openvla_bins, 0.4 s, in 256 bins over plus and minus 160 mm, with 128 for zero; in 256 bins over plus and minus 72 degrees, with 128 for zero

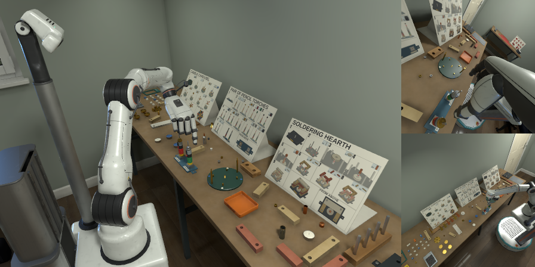R -67 7 1328, 6 87 48, 56 37 -75, 84, tips 21 -4 177, 21 141 178, 9 62 106, -14 57 94, -30 55 84. Base. Camera 827, -7 -88 -48

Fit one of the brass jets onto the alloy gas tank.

129 119 124 128 127 128 105 128 140 128 128 114 128 128 128 128 128 128 128 128 128 128 128 128 128
